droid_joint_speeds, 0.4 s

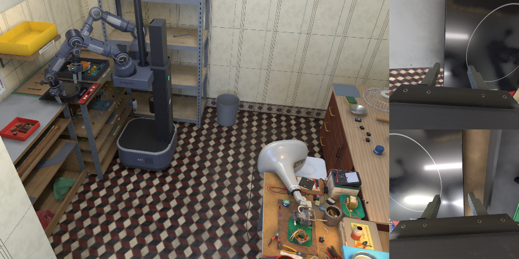R joints -31 71 9 79 -23 37 53, 445 175 45, 0 24 -97, 1 -97 -24, 60. L joints 36 43 1 87 -8 47 -31, 443 424 44, 0 -24 -97, 0 -97 24, 60. Torso joints 558. Base. Camera -831 2178 1316, 14 -77 -62, -98 -19 1

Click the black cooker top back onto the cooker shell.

[-0.04, 0.09, -0.01, -0.10, 0.01, 0.00, 0.02, 0.46, -0.04, 0.03, -0.01, 0.06, -0.01, -0.09, 0.05, 0.45, 0.000, 0.000, 0.000, 0.000]
